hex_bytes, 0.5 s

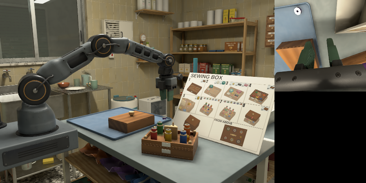R 145 239 1183, 4 100 4, 74 0 -68, 30. Base. Camera 381, 0 17 99, 100 2 0

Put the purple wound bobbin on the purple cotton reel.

A0454EB328008347E8AEF800800800
